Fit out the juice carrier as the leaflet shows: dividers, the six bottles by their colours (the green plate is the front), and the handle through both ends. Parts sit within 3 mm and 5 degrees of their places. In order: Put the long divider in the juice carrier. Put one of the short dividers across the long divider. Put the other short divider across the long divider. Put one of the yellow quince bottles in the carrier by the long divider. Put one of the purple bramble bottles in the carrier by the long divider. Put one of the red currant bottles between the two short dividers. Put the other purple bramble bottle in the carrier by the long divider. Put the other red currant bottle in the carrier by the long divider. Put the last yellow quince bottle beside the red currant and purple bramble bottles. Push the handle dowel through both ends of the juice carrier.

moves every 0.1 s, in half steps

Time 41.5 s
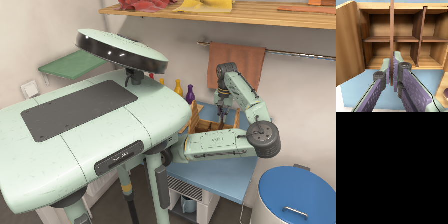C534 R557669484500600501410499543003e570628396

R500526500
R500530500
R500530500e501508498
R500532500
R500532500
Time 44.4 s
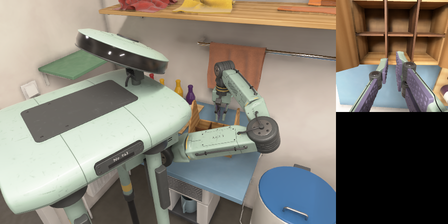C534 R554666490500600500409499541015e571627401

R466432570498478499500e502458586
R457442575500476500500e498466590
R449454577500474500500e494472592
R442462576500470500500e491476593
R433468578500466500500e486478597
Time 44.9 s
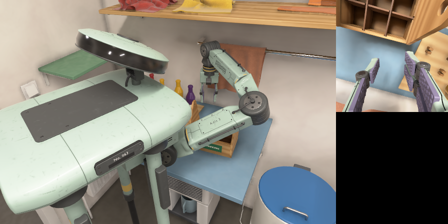C534 R541652510500600499401500516046e570617426

R429476577502466501500e480484595
R428482574503466500500e475488591
R427484576503464500500e471490593
R427486573500464500500e465492591
R426486574500464500500e460494592
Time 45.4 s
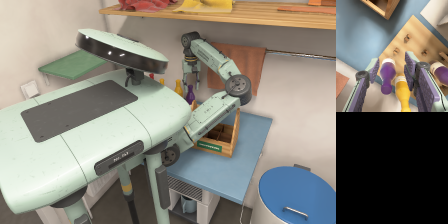C534 R521648531500600499401500483046e562613452

R426488577503466500500e454496590
R429490577503468500500e449498587
R428492578502468501500e440500585
R430494578502470501500
R431494581503472500500
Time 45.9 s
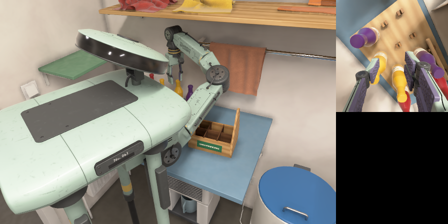C534 R502645552499600499411499455046e547613476

R432496582501474498500
R436500580501480498500e418504569
R443504575503488500500e420502558
R452504566503494500500e426506547
R465506551e440508535
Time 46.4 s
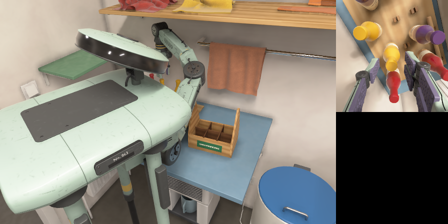C534 R486645571500600499418499443046e524615495

R476508537e456506522
R486512522
R495512511
R499510504
hold
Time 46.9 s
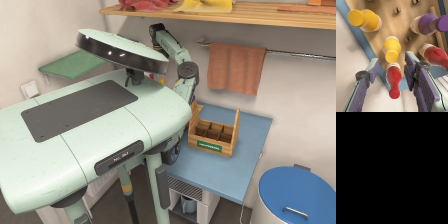C534 R483647575500600499418500443046e518616498

hold
hold
R500512500
R501526498
R501540498
R501550498
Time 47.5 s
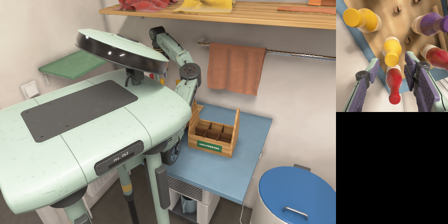C534 R483652575500600500418500443046e521619498

R500548500
R500540500
R500524500e510506497
R500510500
R500502500
